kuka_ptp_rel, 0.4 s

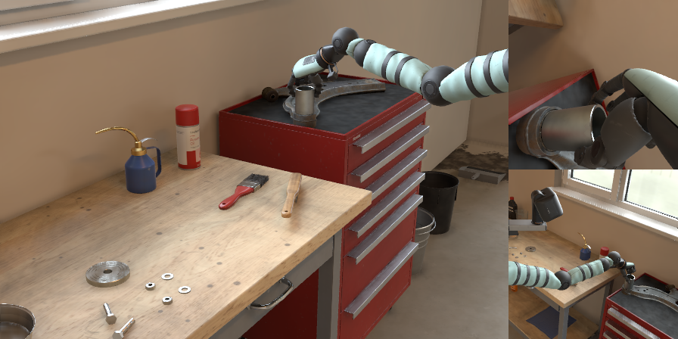R joints -15 60 48 -7 -58 -39, 789 223 164, 44 -27 -86, 62 78 8, 35, tips 14 13 124, 23 80 126, 5 45 62, -12 43 55, -28 40 51. Torso joints 287. Base. Camera -929 1134 677, 85 -37 -37, -40 -92 -1

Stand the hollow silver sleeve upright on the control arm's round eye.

PTP_REL {A1 -0.01, A2 1.04, A3 0.53, A4 -0.30, A5 -1.54, A6 0.37}
GRIP(37.8)
SET_thumb({thumb_x -0.5, thumb_y -4.7, thumb_z 0.0})
SET_index({index_x 0.2, index_y 4.6, index_z -0.4})
